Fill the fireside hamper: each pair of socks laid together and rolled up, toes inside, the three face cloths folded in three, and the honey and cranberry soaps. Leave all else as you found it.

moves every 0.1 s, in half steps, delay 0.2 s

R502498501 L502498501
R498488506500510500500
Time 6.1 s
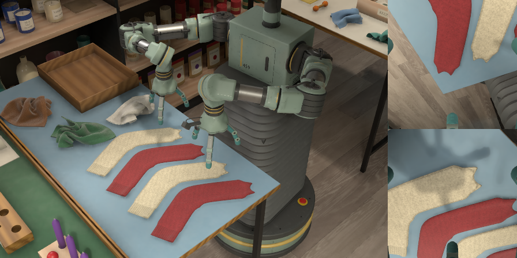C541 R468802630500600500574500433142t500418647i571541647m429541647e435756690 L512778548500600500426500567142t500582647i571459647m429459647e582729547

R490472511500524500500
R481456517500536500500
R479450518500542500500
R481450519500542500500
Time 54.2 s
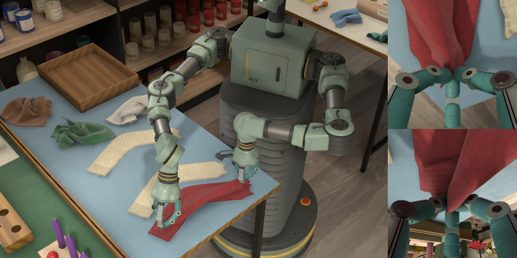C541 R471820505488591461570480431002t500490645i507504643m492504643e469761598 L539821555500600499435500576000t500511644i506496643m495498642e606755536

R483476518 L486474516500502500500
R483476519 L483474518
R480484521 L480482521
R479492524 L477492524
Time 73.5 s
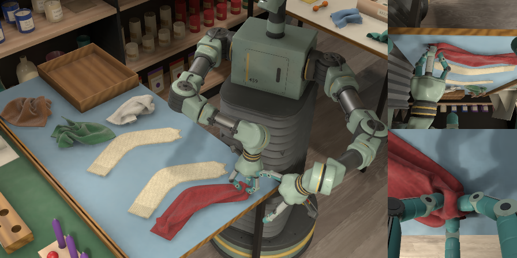C541 R540828550491600499599509510013t500482643i511506641m489507641e487755589 L558795510458579545463530412142t500582647i571459646m429459647e629756536

Ri504502503
Rt500498502m497502502
hold
Rt500497502i503501501m497502502
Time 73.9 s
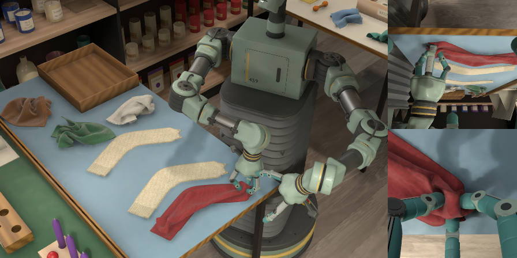C541 R540828550491600499599509510019t500481644i514509644m485509644e487755589 L558795510458579545464530412142t500582647i571459646m429459647e629756536

Rt500495502i505503502m495502502
Rt500494502i506503502m494503502
Rt500494502i505503501
R497502503t500494501i505503501m494503501
Rt500497501i502501501m497502501
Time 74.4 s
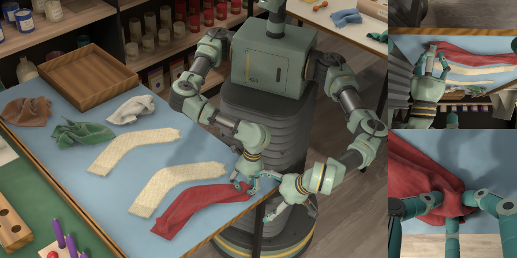C541 R540828550491600499599509510026t500478646i519510646m482510646e487755589 L558795510458579545464530412142t500582647i571459646m429459647e629756536

Rt500504499i494497498m505497498
Rt500511497i487492495m513493495
Rt500516494i481489490m519489490
Ri484491491
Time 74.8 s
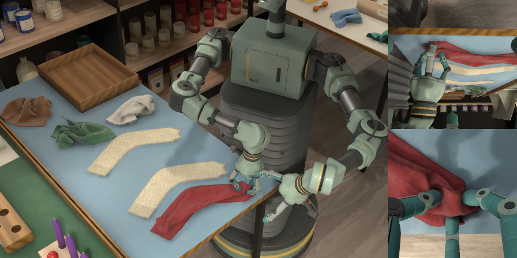C541 R540828550491600499599509510025t500478645i518510645m483510645e487755589 L558795510458579545463530412142t500582647i571459646m429459647e629756536

Rt500510496i489494494m511493494
R499502504i490495495
Ri491495496m510495496
Rt500507497i492496496m509496496
Rt500506498i493497497m507497497
Rt500507497i492496496m508496496
Rt500510496i488494494m511494494
Rt500511495i488494493m512493493
Ri488494493
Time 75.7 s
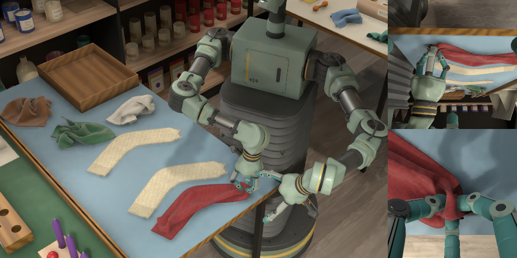C541 R539828550491600499599509510006t500486644i509504642m491505642e487756589 L558795510458579545464530412142t500582647i571459646m429459647e629756536

Ri487493493m513493493
hold
hold
hold
Rt500512494
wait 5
R497488503501500490500
R497478503501500479500
R495468502502500471500
R493466502502500469500i486493492m514493492
R491468501502500469500
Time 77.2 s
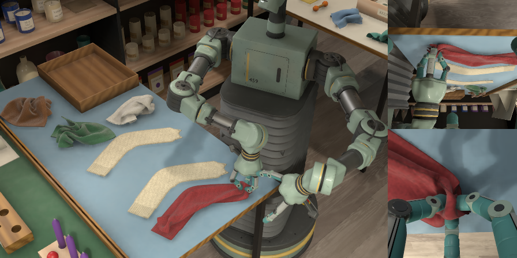C541 R539827550496600500599504511006t500487644i509504643m491504643e484756590 L558795510458579545463530412142t500582647i571459646m429459647e629756536

R487474502503500467500
R485480501504500465500
R483482500504500465500
R485482501504500465500
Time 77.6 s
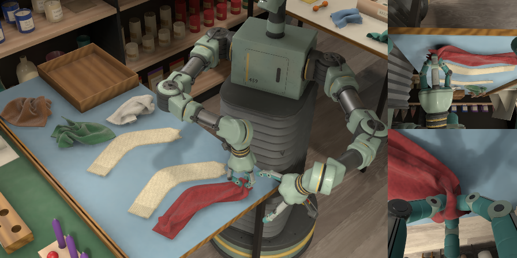C541 R539822550515599501598485510006t500487644i509504643m491504643e475759594 L558795510458579545463530412142t500582647i571459646m429459647e629756536

R485480501504500465500
R485482501504500465500
R485484501505500468500
R491488501501500477500
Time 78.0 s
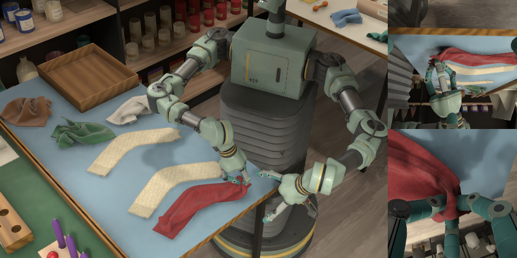C541 R536818550536593503593463510006t500487644i509505644m491504643e467765600 L558795510458579545464530412142t500582647i571459646m429459647e629756536

R495492502
Ri486492491
hold
hold
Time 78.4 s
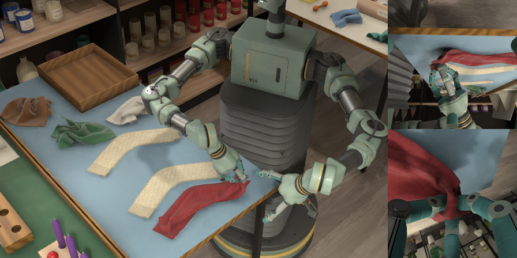C541 R535816550550587505586450509006t500487644i509505644m491504643e463770603 L557795510458579545464530412142t500582647i571459646m429459647e629756536

hold
hold
R499498504
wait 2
R497498503502500494500
R490498503503500484500
R485500501504500476500
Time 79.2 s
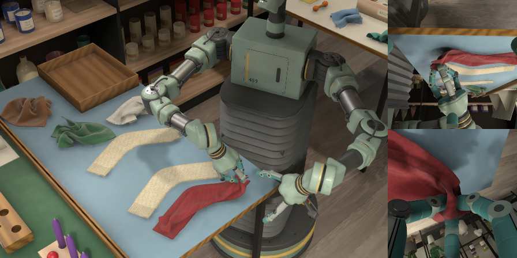C541 R535816550550586505586450509006t500487644i509505644m491504643e463770604 L558795510458579545464530412142t500582647i571459646m429459647e629756536

R482500502503498472500
R485500501502498469500
R485498501502500469500
R485498501502500469500
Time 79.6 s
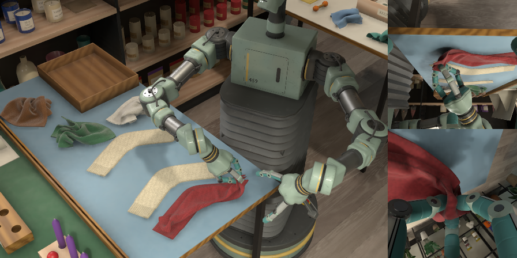C541 R533816550562578507578438508006t500487644i509505644m491504643e461774606 L557795510458579545464530412142t500582647i571459646m429459647e629756536

R485500501504500470500
R485502501503500473500
R485502501503500478500
R485502501501500484500
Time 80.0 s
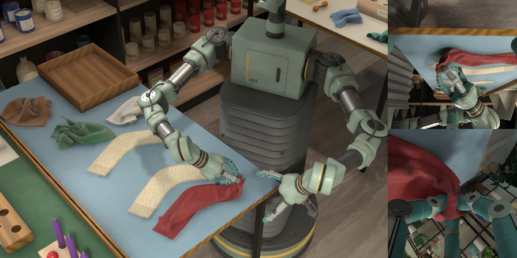C541 R530816549576565509564424507005t500487644i509505644m491504643e459781610 L558795510458579545463530412142t500582647i571459646m429459647e629756536

R487502502501500485500
R487502502501500485500t500511495
R487504502501500485500
R487504502501500485500
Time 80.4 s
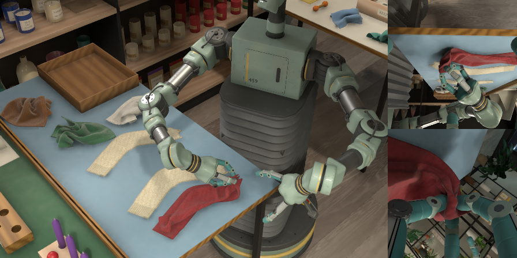C541 R528817549582556509556417506005t500487644i509505644m491504643e459784611 L558795510458579545464530412142t500582647i571459646m429459647e629756536

R487504502503500486500t500511494m514492491
R487504502503500484500i485492491
R487502502501500485500
R489502502501500485500
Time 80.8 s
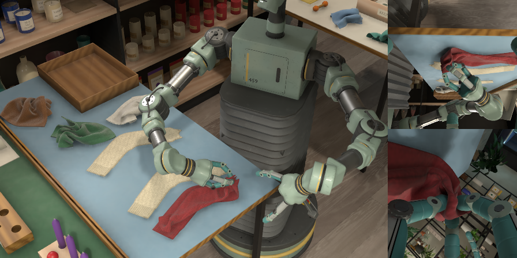C541 R526818549587548510548412505005t500488644i509505644m491504643e459787613 L558795510458579545464530412142t500582647i571459646m429459647e629756536

R491500501
hold
hold
R501498504
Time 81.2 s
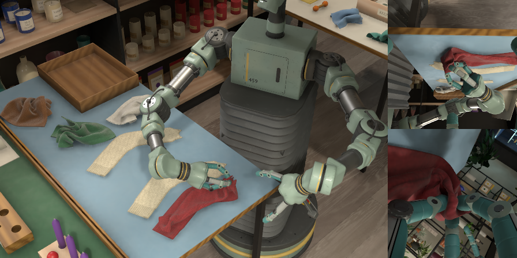C541 R524819549591541510541409504005t500488644i509505644m491505644e460790613 L558795510458579545464530412142t500582647i571459646m429459647e629756536

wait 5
R497496503
R493496502
R489494502
R487494502499500502500
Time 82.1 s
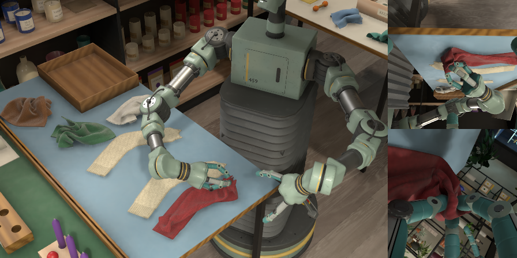C541 R524819549591541510541409504005t500488644i509505644m491505644e460790613 L558795510458579545464530412142t500582647i571459646m429459647e629756536

R487494502
R487494502
R487494502499502502500
R487494502
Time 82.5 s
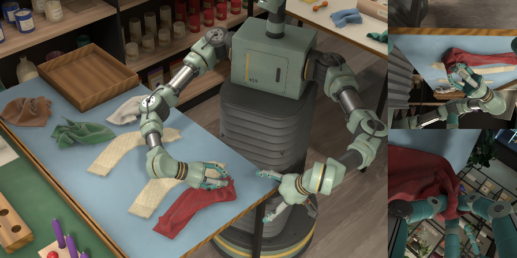C541 R521818548590542510542409505005t500488644i509505644m491505644e459788613 L557795510458579545464530412142t500582647i571459646m429459647e629756536

R487494502499500502500
R487494502499500502500
R487496500499500504500
R489498502500500506500
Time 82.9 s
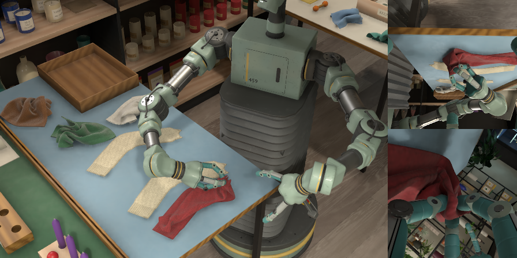C541 R519818548590543509542410504005t500488644i509505644m491505644e459787613 L557795510458579545463530412142t500582647i571459646m429459647e629756536

R489500502499500508500
R489502502499500510500
R489504502499500510500
R489502502499500508500
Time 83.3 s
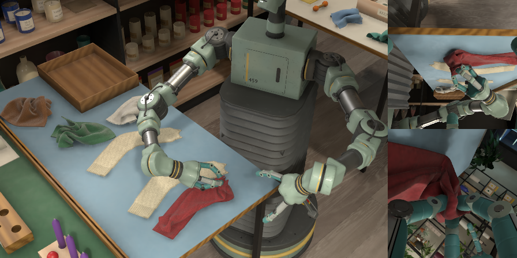C541 R517818548588546509545411505005t500488644i509505644m491505644e458786613 L557795510458579545464530412142t500582647i571459646m429459647e629756536

R489502502499500508500
R489502502499500508500
R489504502499500510500
R489502502499500510500
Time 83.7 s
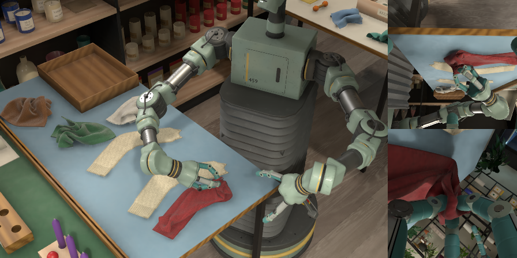C541 R514819548586551509550414505005t500488644i509505644m491505644e457784613 L557795510458579545464530412142t500582647i571459646m429459647e629756536

R489502501499500510500
R491500501
hold
hold
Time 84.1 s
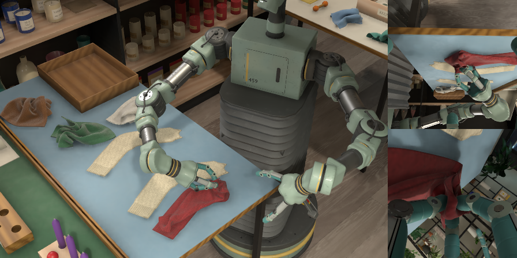C541 R512820547582556509556417506005t500488644i509505644m491505644e457782613 L557795510458579545464530412142t500582647i571459646m429459647e629756536

hold
hold
hold
R503498503
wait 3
R499498504499500502500
R497500503498500506500
R493502502499500510500
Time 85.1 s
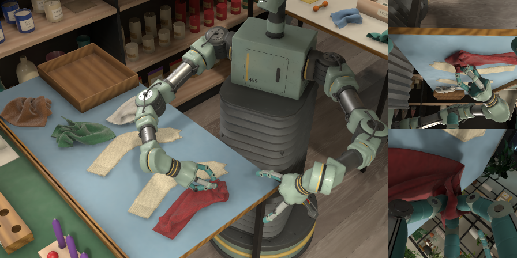C541 R512820547582557509557418506005t500488644i509505644m491505644e457782613 L557795510458579545464530412142t500582647i571459646m429459647e629756536

R491502501498500512500
R489504501497500514500
R489504502497500514500
R489504502498500512500
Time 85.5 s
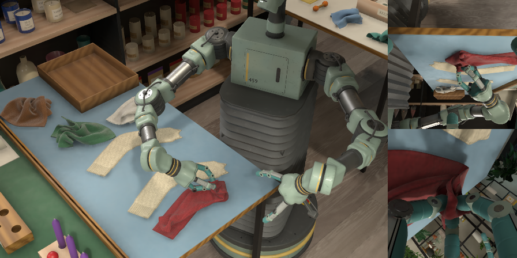C541 R510821547578562508561421506005t500488644i509505644m491504644e456781613 L557795510458579545464530412142t500582647i571459646m429459647e629756536

R493502502499500508500
hold
hold
hold
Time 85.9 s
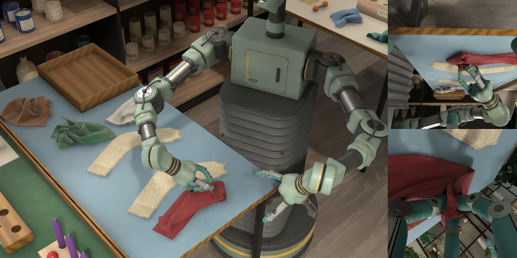C541 R508822547574567508566426507005t500488644i509505644m491504644e455779613 L557795510458579545464530412142t500582647i571459646m429459647e629756536

R499494504t500510495i487492492m513493492
Rt500503498i495497496m505497496
R499492504t500493501i506504501m494504501
R499492504t500492502i509505503m491506503
R493486502t500487502i514508503m485509503
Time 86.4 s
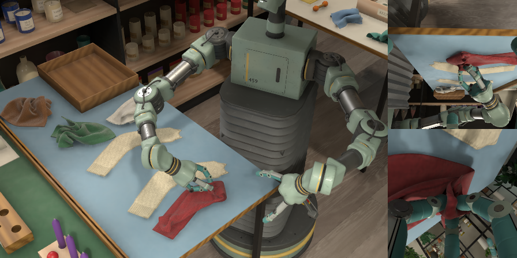C541 R508822547574567508567426507007t500487645i509505644m491505643e455778613 L557795510458579545464530412142t500582647i571459646m429459647e629756536

R487480502
R482476502t500495501i506503501m494504501
R480474502t500499500i502501500
R480474502
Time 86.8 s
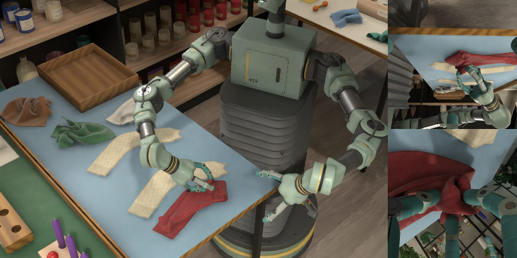C541 R507820547574567508567426507036t500474647i522513647m478513646e455777613 L557795510458579545464530412142t500582647i571459646m429459647e629756536

R481474500499500502500t500496500i504502500m497502500
R487472500499500510500t500493500i506504500m494503500
R495470502498500518500t500494500i505503500
R502468505499500523500
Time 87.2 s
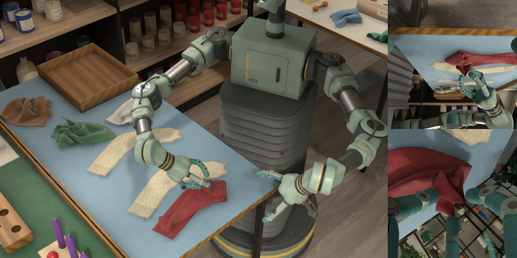C541 R503816546573567507567426507040t500472647i524514647m476514647e454774613 L557795510458579545464530412142t500582647i571459646m429459647e629756536

R503466503498500525500
R503466503498500525500
R503466503498498525500
R503468503498498525500
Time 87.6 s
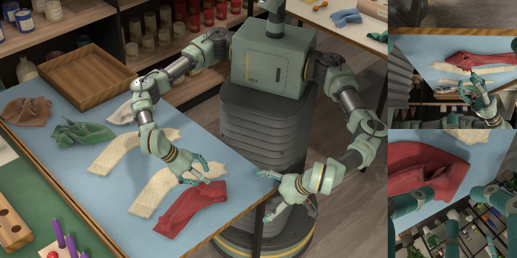C541 R502811546563577507577436508050t500467647i528516647m471517647e453768612 L557795510458579545464530412142t500582647i571459646m429459647e630756536

R503470503497500522500
R503478503497500516500
hold
hold
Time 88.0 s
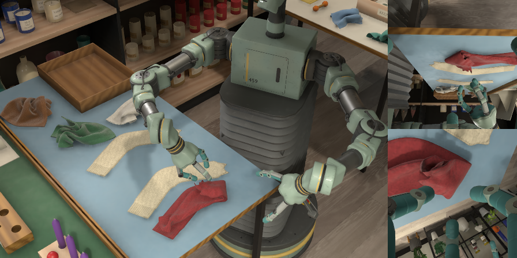C541 R503806546551586506585449509050t500467647i528516647m471517647e453760611 L558795510458579545464530412142t500582647i571459646m429459647e629756536

hold
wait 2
R518500504499500516500t500493500i507504500m494504500
R534502505496500530500
R551504505494500542500t500494500m495503500
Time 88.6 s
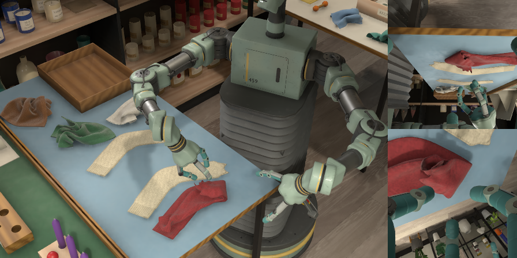C541 R503805546549587505586450510050t500467647i528516647m471517647e453759611 L557795510458579545463530412142t500582647i571459646m429459647e629756536

R551504505496502543500
R554506504495502545500
R551506505495500545500
R551508505495500545500
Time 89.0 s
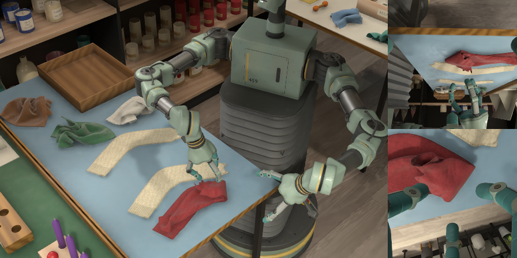C541 R510807547526596503596474510064t500460647i535520647m465520647e458754607 L558795510458579545463530412142t500582647i571459646m429459647e629756536

R551506505496500543500
R551506505496500543500
R549508504496500543500
R538512507496500543500
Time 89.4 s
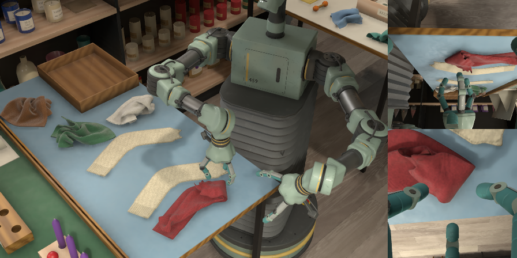C541 R519808547499600500599501510065t500460647i535520647m465520647e469746599 L558795510458579545463530412142t500582647i571459646m429459647e629756536

R526516505496500543500
R517518506496500543500
R515522505495500545500
R515520505493500544500
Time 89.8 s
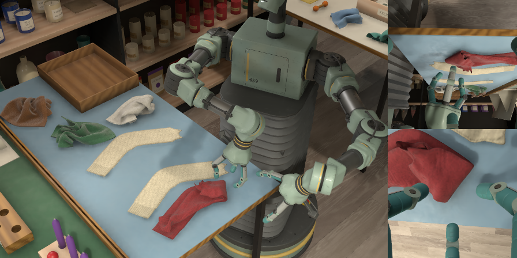C541 R525811547472596498595529510065t500460647i535520647m465520647e485740591 L558795510458579545463530412142t500582647i571459646m429459647e629756536

R516522503493500544500
R515520505496500543500
R513520505496500541500
R509512503497500528500
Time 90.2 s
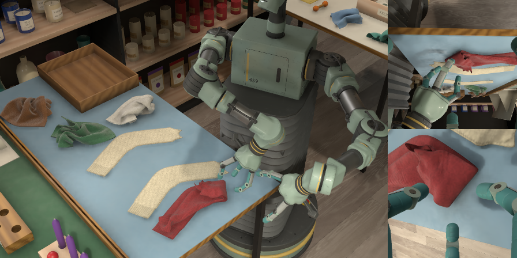C541 R527815547446584495584554509065t500460647i535520647m465520647e502739587 L558795510458579545463530412142t500582647i571459646m429459647e629756536

hold
hold
hold
hold
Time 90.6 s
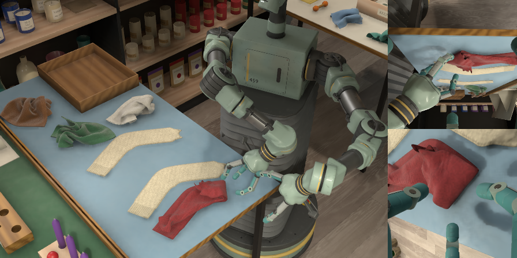C541 R529817547433574494574567508065t500460647i535520647m465520647e515740585 L558795510458579545463530412142t500582647i571459646m429459647e629756536

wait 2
R499500504
R497504503499498502500
R494508504
R493510502499498504500
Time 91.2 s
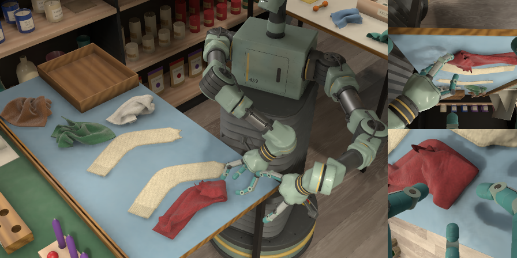C541 R529817547434574494574567508065t500460647i535520647m465520647e515740585 L558795510458579545463530412142t500582647i571459646m429459647e629756536

R493510502
R495510502499500502500
R495510502499500502500
R495512502
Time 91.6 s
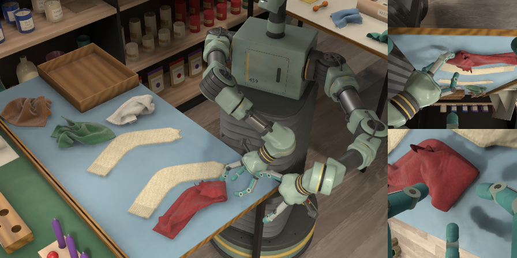C541 R528819547432573493573568508065t500460647i535520647m465520647e515741584 L558795510458579545464530412142t500582647i571459646m429459647e629756536

R493512502499500504500
R495510502
R495510502499500504500
R495510502
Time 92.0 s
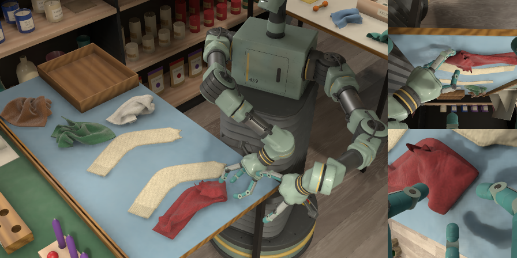C541 R527822547431572493572569508065t500460647i535520647m465520647e515743584 L558795510458579545464530412142t500582647i571459646m429459647e629756536

R495508502
hold
hold
hold
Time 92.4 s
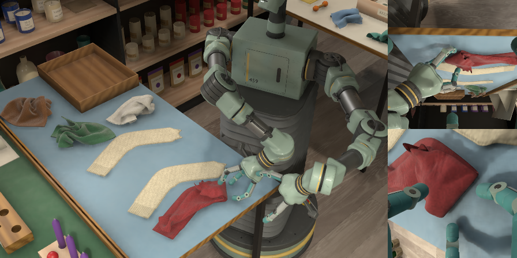C541 R526824547430571492571570508065t500460647i535520647m465520647e516745584 L558795510458579545463530412142t500582647i571459646m429459647e629756536

hold
hold
hold
R497498503
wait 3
R493498502501500490500
R487498502503500478500
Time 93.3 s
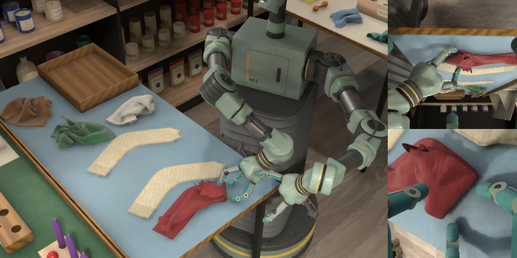C541 R525824547430571492571570508065t500460647i535520647m465520647e516745584 L558795510458579545464530412142t500582647i571459646m429459647e629756536

R481498500504500470500
R481500500502500469500t500504500i496498500m504498500
R485500501502500475500t500505500i495497500m504497500
R491500501501500484500t500501500i498499500m502499500
